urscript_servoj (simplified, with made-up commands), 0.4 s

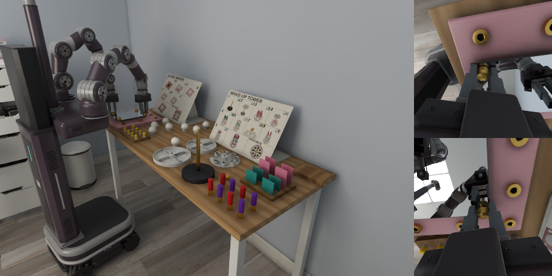R joints -29 45 22 67 0 46 -56, 486 50 64, -1 -1 -100, 100 -8 -1, 22. L joints 4 11 41 112 1 16 55, 345 206 60, 0 0 -100, 86 -51 0, 22. Torso joints 628. Base. Camera -454 -1381 600, 68 62 -40, 68 -73 1
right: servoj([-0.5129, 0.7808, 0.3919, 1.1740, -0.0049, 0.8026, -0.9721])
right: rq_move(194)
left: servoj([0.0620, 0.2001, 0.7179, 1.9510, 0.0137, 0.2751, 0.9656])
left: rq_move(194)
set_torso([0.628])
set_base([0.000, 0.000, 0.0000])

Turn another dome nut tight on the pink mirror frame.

right: servoj([-0.5138, 0.7819, 0.3928, 1.1713, -0.0055, 0.7995, 0.0074])
right: rq_move(254)
left: servoj([0.0592, 0.1941, 0.7226, 1.9453, 0.0052, 0.2826, -0.0054])
left: rq_move(255)
set_base([0.000, 0.000, 0.0001])
